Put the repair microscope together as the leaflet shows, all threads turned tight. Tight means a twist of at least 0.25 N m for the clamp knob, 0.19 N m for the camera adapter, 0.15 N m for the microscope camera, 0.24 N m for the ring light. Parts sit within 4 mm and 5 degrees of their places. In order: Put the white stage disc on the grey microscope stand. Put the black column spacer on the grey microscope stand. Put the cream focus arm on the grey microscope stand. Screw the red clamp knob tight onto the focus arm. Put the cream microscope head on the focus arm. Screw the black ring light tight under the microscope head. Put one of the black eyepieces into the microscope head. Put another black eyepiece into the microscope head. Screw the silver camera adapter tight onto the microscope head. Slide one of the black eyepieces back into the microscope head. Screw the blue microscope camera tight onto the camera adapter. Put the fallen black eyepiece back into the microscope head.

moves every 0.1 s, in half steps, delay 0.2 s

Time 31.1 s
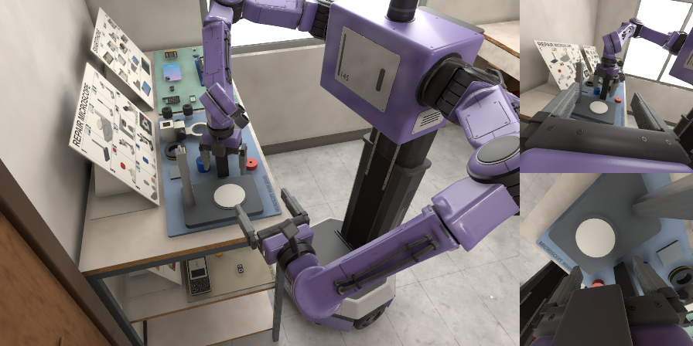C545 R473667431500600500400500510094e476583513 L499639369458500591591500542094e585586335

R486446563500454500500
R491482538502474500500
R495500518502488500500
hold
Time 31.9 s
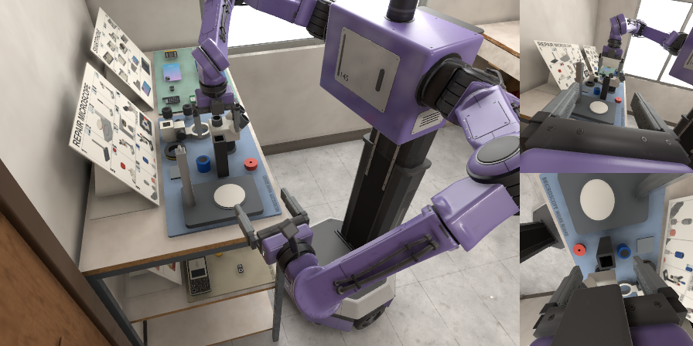C545 R469654446500600500403500474094e478581527 L499639369458500591591500542094e586586335

hold
R500520500500500500460
R500538500500500500460
R500546500500500500472
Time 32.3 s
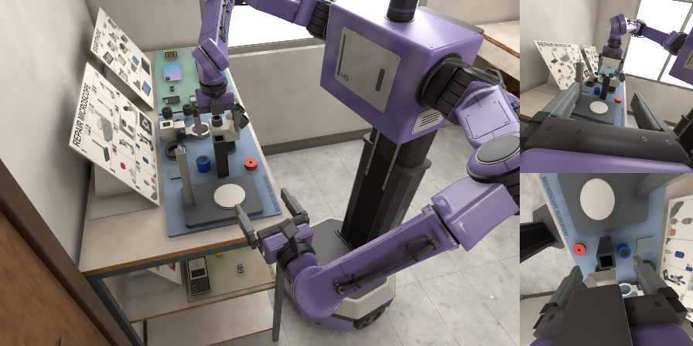C545 R469654446500600500403500475080e478581527 L499639369458500591591500542094e586586335

R500542500
R500526500
hold
hold
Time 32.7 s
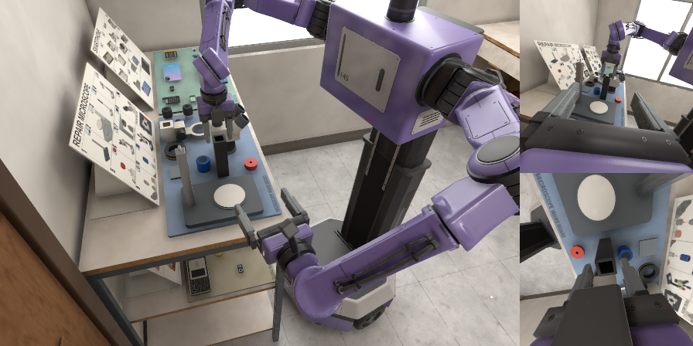C545 R469661446500600500403500475052e477583526 L499639369458500591591500542094e586586335

hold
hold
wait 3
R500500500500500500460
R500500500500500500460
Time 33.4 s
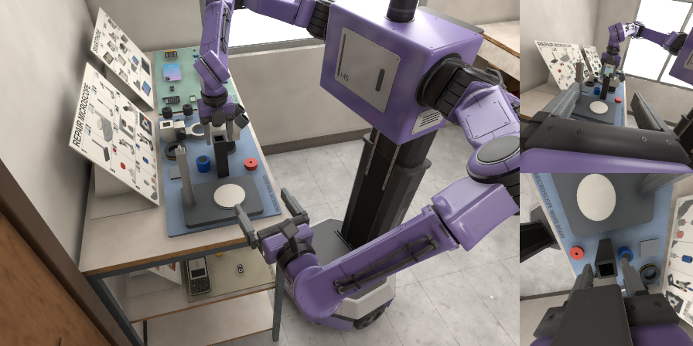C545 R469661446500600500403500475052e477584526 L499639369458500591591500542094e586586335

R500500500500500500460
R500500500500500500490
R500500500500500500490
R500500500500500500490
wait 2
R500480494
R497442482e503478490
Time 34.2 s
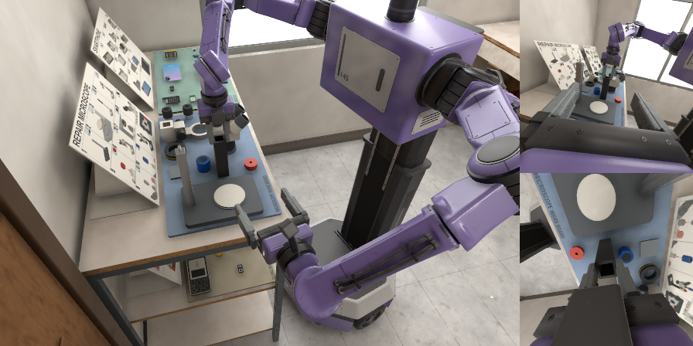C545 R469661446500600500403500475036e477584526 L499639369458500591591500542094e586586335

R495398462e506458474
R492366441e507446452
R489348425e512434437
R490340417e517430425
